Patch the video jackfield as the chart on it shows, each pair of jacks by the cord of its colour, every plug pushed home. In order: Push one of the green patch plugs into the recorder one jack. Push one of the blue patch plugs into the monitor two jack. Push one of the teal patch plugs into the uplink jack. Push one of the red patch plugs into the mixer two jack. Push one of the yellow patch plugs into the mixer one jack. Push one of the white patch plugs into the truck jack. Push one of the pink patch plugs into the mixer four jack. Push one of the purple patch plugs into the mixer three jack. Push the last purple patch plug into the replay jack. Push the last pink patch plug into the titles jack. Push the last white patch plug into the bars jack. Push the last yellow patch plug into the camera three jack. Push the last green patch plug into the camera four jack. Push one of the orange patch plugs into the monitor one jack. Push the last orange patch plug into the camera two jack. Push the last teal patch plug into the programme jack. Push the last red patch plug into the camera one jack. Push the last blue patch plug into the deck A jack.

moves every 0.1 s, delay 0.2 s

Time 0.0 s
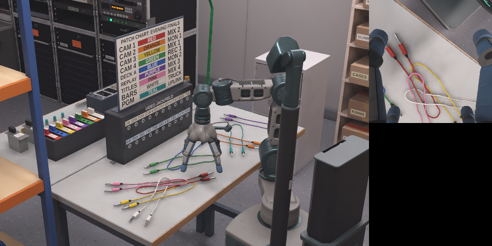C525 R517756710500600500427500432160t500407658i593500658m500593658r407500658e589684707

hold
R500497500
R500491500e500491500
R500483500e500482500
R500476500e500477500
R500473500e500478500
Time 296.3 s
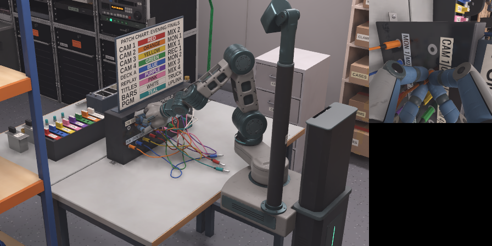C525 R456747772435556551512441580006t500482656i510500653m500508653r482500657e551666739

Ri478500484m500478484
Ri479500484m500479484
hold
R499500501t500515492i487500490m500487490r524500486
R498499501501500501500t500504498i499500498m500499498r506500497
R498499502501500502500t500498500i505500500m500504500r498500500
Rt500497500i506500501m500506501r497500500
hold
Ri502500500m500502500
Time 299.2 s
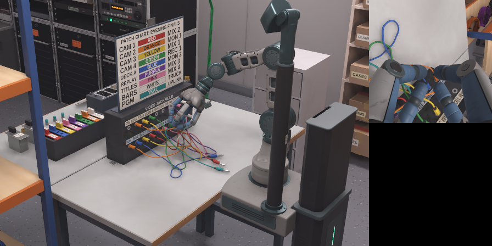C525 R494739756445576465417452528022t500479657i520500657m500520657r480500657e585666751

R517501499506467495500
R517502499507467496500
R517503498507466496500
R517504498507466497500
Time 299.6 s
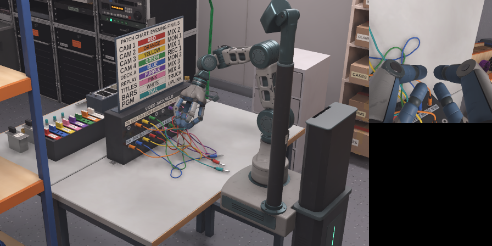C525 R503740755471583452411459481022t500479657i520500657m500520657r480500657e575668759

R517505498507467498500
R518506497508467499500
R517508497508467499500e491499494
R517511497508467500500
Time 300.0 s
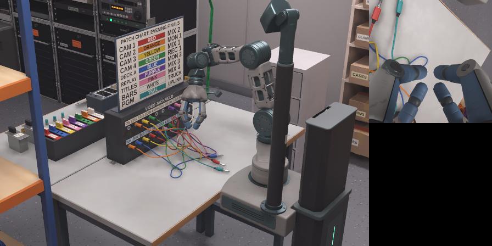C525 R512742754500589455434467433022t500479657i520500657m500520657r480500657e567670762

R518514496507468501500
R519516497507468502500
R518518497507470503500
R515518497506472504500
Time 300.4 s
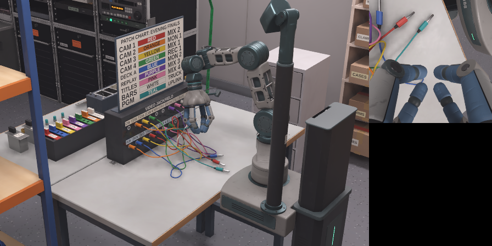C525 R519747753515593467467473409022t500479657i520500657m500520657r480500657e569670758

R514517497505475504500
R511514498505480504500
R508511498504485504500
R506507499503489503500
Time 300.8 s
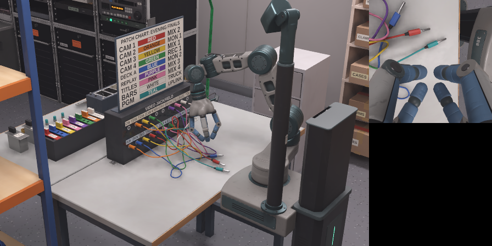C525 R525755753521596481506479402022t500479657i520500657m500520657r480500657e577671749

R504505500502493502500
hold
R500500500501499500500
hold
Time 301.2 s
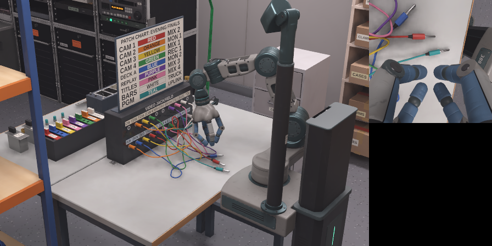C525 R528758752520597487521483404022t500479657i520500657m500520657r480500657e580671746

R500500500500500500500
hold
hold
R501503500499499498500
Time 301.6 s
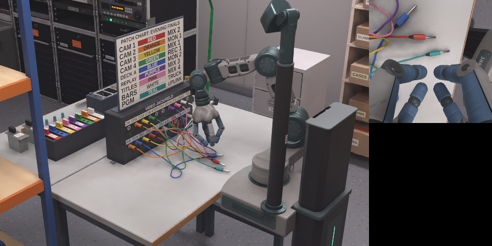C525 R528758752520597488521483404022t500479657i520500657m500520657r480500657e580671746

R502507499497499496500
R504511498496499494500
R507515497495498492500
R509519496494497490500
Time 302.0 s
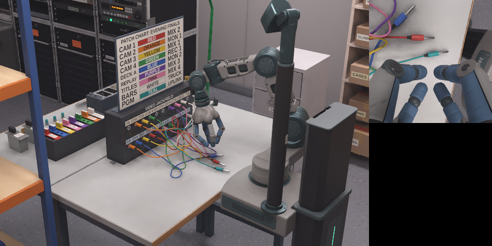C525 R528760752524596485521480404022t500479657i520500657m500520657r480500657e577672747

R510523495493496488500
R511525495492496487500
R510526496493497487500
R508526497494498490500
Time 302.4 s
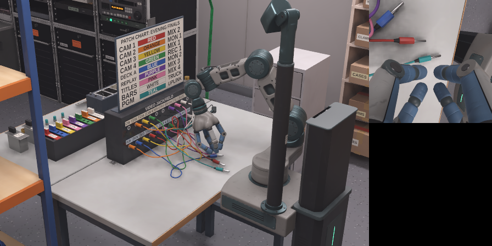C525 R534769750542588477522466408022t500479657i520500657m500520657r480500657e566677753

R506524497496498493500
R503520498
R501516500
R500512500500500500500
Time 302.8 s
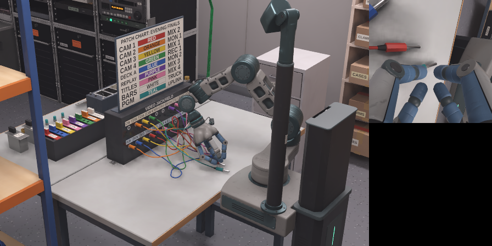C525 R536778749552581473520458411022t500479657i520500657m500520657r480500657e557683756

R500510500
R499507500
R499505500
hold
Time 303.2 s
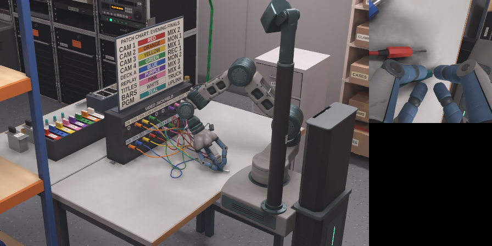C525 R536784749553581473520458411022t500479657i520500657m500520657r480500657e556686756

hold
R500501500i496500500m500495500
hold
hold
Rt500503499i495500498m500495498r506500498
